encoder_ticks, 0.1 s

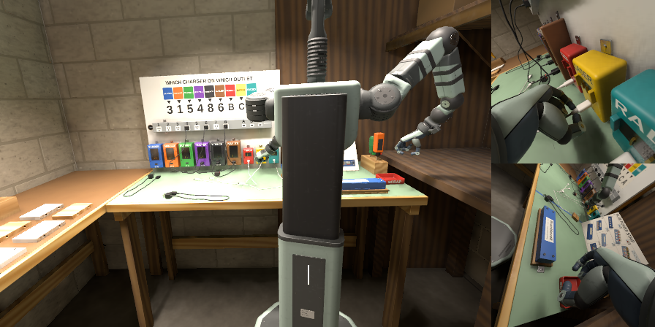R joints 152 36 -46 117 -37 -34 -104, 334 -380 173, 0 0 -100, 42 91 0, 14, tips 14 21 90, 14 58 91, 5 37 62, -9 33 55. L joints 102 5 17 82 59 2 101, 556 334 58, 47 12 -87, 27 -96 1, 2, tips 15 -28 89, 15 -51 91, 6 -36 59, -8 -33 52. Torso joints 829. Base. Camera -885 -41 447, 92 31 -25, 30 -95 -5
3781,2452,1524,3380,1630,1665,869,14,14,21,90,14,58,91,5,37,62,-9,33,55,3211,2101,2247,2975,2722,2075,3202,2,15,-28,89,15,-51,91,6,-36,59,-8,-33,52,829,0,0,2048

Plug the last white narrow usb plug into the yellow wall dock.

3783,2451,1521,3382,1629,1665,867,14,14,20,91,14,58,91,5,37,62,-9,33,55,3252,2106,2260,3042,2742,2083,3227,18,14,-19,91,14,-60,92,6,-37,62,-8,-34,55,829,0,0,2048
